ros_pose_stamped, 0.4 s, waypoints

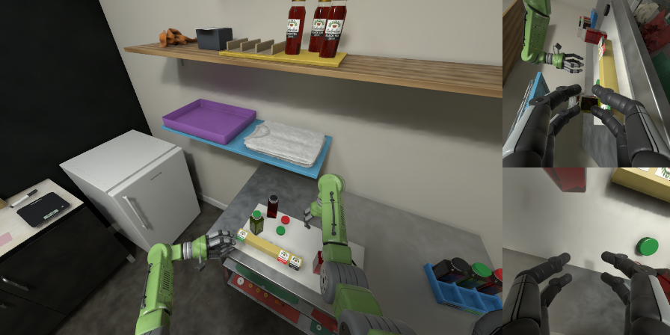R 574 -305 106, 0 0 -100, 21 98 0, 45, tips 18 -31 147, 18 31 147, -18 31 147, -18 -31 146. L 490 67 124, 24 -96 -14, -19 9 -98, 14, tips 19 15 147, 18 -15 146, -18 -16 147, -18 15 146. Base. Camera 119 -3 830, 76 -2 -65, -3 -100 0
right_pose: {position: {x: 0.5739, y: -0.3048, z: 0.1059}, orientation: {x: 0.107, y: 0.994, z: -0.002, w: 0.002}}
right_gripper: {position: 0.0453}
right_thumb: {thumb_x: 0.0180, thumb_y: -0.0307, thumb_z: 0.1468}
right_index: {index_x: 0.0184, index_y: 0.0306, index_z: 0.1466}
right_middle: {middle_x: -0.0184, middle_y: 0.0308, middle_z: 0.1466}
right_ring: {ring_x: -0.0184, ring_y: -0.0311, ring_z: 0.1464}
left_pose: {position: {x: 0.4898, y: 0.0670, z: 0.1242}, orientation: {x: -0.151, y: 0.739, z: -0.656, w: 0.026}}
left_gripper: {position: 0.0145}
left_thumb: {thumb_x: 0.0186, thumb_y: 0.0153, thumb_z: 0.1466}
left_index: {index_x: 0.0184, index_y: -0.0151, index_z: 0.1464}
left_middle: {middle_x: -0.0184, middle_y: -0.0159, middle_z: 0.1467}
left_ring: {ring_x: -0.0184, ring_y: 0.0153, ring_z: 0.1465}
base: {forward: 0.0000, left: 0.0000, turn_left: 0.000}

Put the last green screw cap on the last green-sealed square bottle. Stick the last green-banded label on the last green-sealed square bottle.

right_pose: {position: {x: 0.5976, y: -0.1599, z: 0.0595}, orientation: {x: 0.128, y: 0.992, z: -0.001, w: 0.001}}
right_gripper: {position: 0.0454}
right_thumb: {thumb_x: 0.0180, thumb_y: -0.0308, thumb_z: 0.1468}
right_index: {index_x: 0.0184, index_y: 0.0307, index_z: 0.1465}
right_middle: {middle_x: -0.0184, middle_y: 0.0306, middle_z: 0.1465}
right_ring: {ring_x: -0.0184, ring_y: -0.0312, ring_z: 0.1463}
left_pose: {position: {x: 0.4752, y: 0.0357, z: 0.0877}, orientation: {x: -0.109, y: 0.734, z: -0.670, w: 0.018}}
left_gripper: {position: 0.0150}
left_thumb: {thumb_x: 0.0187, thumb_y: 0.0155, thumb_z: 0.1467}
left_index: {index_x: 0.0184, index_y: -0.0155, index_z: 0.1465}
left_middle: {middle_x: -0.0184, middle_y: -0.0160, middle_z: 0.1462}
left_ring: {ring_x: -0.0184, ring_y: 0.0156, ring_z: 0.1466}
base: {forward: 0.0000, left: 0.0002, turn_left: 0.000}
